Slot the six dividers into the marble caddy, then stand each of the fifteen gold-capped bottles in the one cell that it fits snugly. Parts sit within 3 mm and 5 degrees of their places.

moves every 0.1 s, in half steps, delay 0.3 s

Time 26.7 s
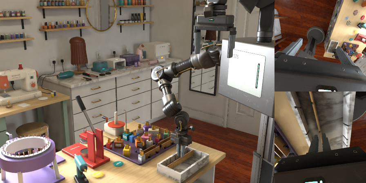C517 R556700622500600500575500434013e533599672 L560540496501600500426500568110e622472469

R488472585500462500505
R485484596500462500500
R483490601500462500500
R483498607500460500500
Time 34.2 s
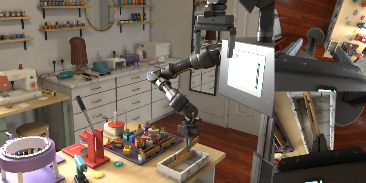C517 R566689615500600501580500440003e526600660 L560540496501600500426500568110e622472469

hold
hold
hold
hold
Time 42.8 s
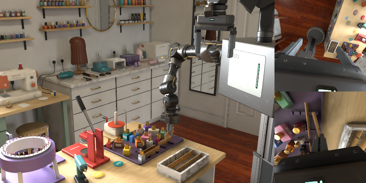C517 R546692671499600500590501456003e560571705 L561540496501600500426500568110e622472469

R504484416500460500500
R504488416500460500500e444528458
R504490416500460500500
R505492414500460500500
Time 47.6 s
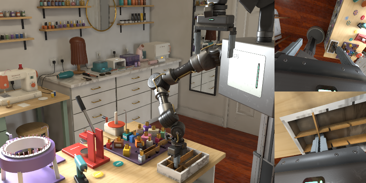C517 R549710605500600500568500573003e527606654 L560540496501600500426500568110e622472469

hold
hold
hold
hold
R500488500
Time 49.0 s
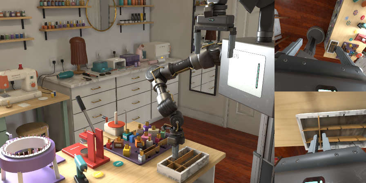C517 R546695609500600500550500587018e524596660 L560540496501600500426500568110e622472469

R434508598500420500500
R434510595500418500500
R439508589500420500500
R445506579500424500500
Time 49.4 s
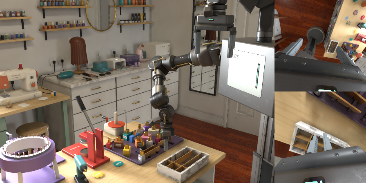C517 R534694627500600500498500600018e529585676 L560540496501600500426500568110e622472469

R458506561500434500500
R474504538499450502500
R488500518502468501500
R496498505502486501500
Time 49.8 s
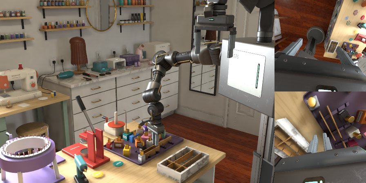C517 R521696646501600500445501584018e535579684 L560540496500600500426500568110e622472469

hold
hold
R500500500
R500504500
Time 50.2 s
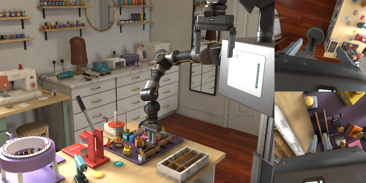C517 R518696651500600500426500567018e536578686 L560540496501600500426500568110e622472469

R502524501e493510489
R504546501e489522481
R503562503e490534477
R500566500e491542472
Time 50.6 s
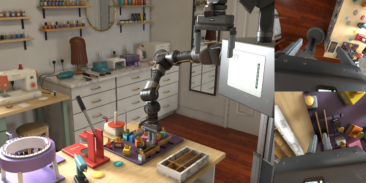C517 R518697651500600500426500567018e536578686 L560540496501600500426500568110e622472469

R500556500e495534478
R500538500499500502500e497524485
R500522500
R502512501500500500482
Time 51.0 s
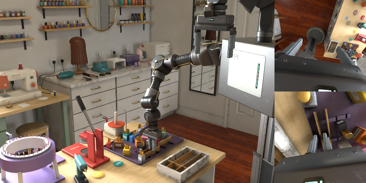C517 R518709651501600500426500567018e533585681 L560540496501600500426500568110e622472469

hold
R500500500
hold
R500496500
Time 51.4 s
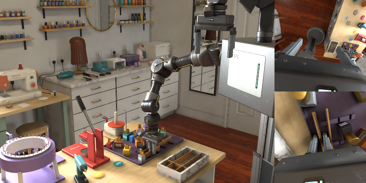C517 R518714651500600500426500567015e533589678 L561540496501600500426500568110e622472469

R500476500
R501452498500502500500
R508426496500514500500
R519414495500528500500
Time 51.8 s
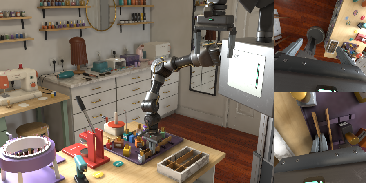C517 R518713651500600500426500567003e533589678 L560540496501600500426500568110e622472469

R542416490500542500500
R563428482500556500500
R585444474500566500500
R601458471500572497500e519490518
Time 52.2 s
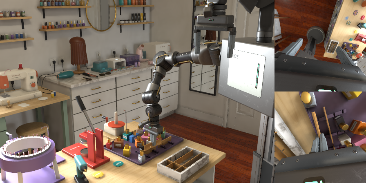C517 R521698650500600500436500577003e536581685 L560540496501600500426501568110e622472469

R610472468500572497500
R614480466500572500500
R614488466500572500500
R614496466498574499500
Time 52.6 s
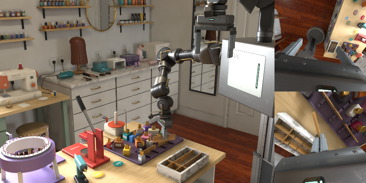C517 R538687645500600500477500597003e542576692 L561540496501600500426501568110e622472469

R608510468498574499500
R599524472500574500500
R576540479500564500500e497560472
R550550486498550499500e508550481
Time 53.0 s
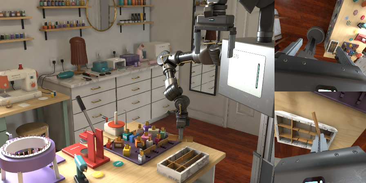C517 R561685639500600500528500596003e542581691 L561540496501600500426500568110e622472469

R526554493498532499500e513540490
R511546496500516500500e512532494
R503528500500506500500
hold
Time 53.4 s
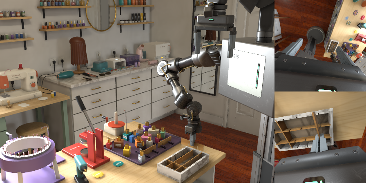C517 R575694635500600500564500577003e542593686 L560540496501600500426500568110e622472469

R500500500
hold
hold
R500504500503500503500
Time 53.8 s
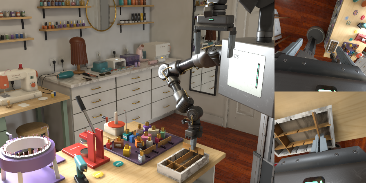C517 R576699634500600500568500574003e544597685 L560540496501600500426500568110e622472469

R500508500505500507500
R501508498505502507500
R501506498503504503500
R500504500502500501500
R502504501500494500500
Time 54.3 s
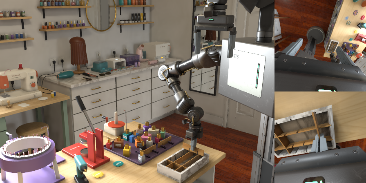C517 R576700634497600502568500573003e544599684 L560540496501600500426500568110e622472469

R503506500
R503506497
R501506496498500499500
hold
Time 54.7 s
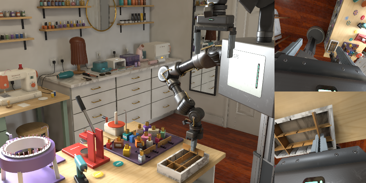C517 R576701634496600503567500574003e544600683 L560540496501600500426500568110e622472469

R502502501498502496500
R503502503498506496500
R502504501497504497500
R499506502497500497500
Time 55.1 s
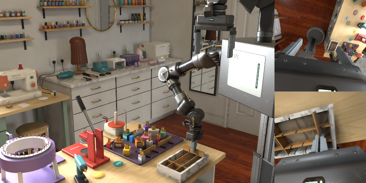C517 R576702634497600502567500574003e544601683 L560540496501600500426500568110e622472469

hold
hold
hold
hold
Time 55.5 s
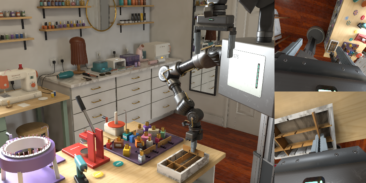C517 R576703634499600500568500573003e544600684 L560540496501600500426500568110e622472469

R500504500498500499500
R500508500
R500512500
R500512500
R500512500
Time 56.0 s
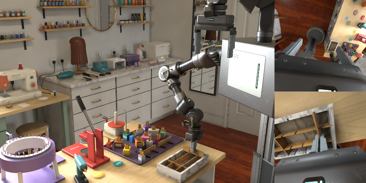C517 R576703634500600500568500573003e545600684 L560540496501600500426500568110e622472469

R500512500
R500512500
R500512500
R500512500
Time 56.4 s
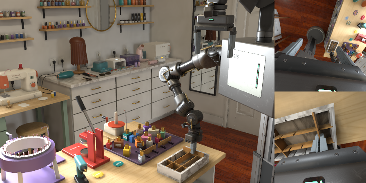C517 R576705634500600500568500573003e545601684 L560540496501600500426500568110e622472469

R500512500
R500512500
R500510500
R500508500
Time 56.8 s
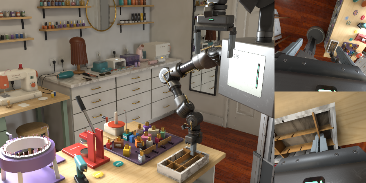C517 R576708634500600500568500573003e545602683 L560540496501600500426500568110e622472469

hold
hold
hold
R500498500500500500510
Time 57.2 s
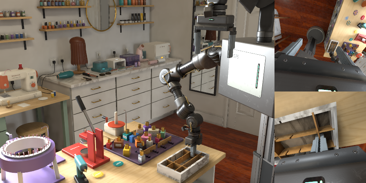C517 R576710634500600500568500573003e546603683 L560540496501600500426500568110e622472469

hold
hold
hold
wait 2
R500490500
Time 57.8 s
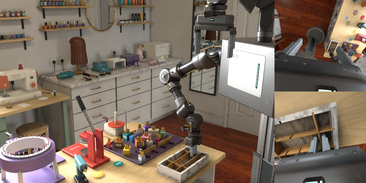C517 R576710634500600500568500573013e546603683 L560540496501600500426500568110e622472469

R500470500
R498450499501504498500e488472508
R496438502501512498500e486462512
R481440508500524500500e487454516
R459452516500540500500
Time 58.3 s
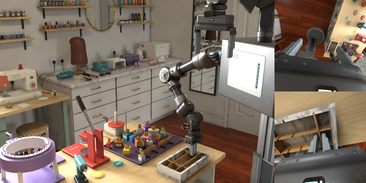C517 R576706634500600500568500573013e546602684 L560540496501600500426500568110e622472469

R434466524500554500505
R411480534500564500500
R399492537500566500500
R393498537501566498500
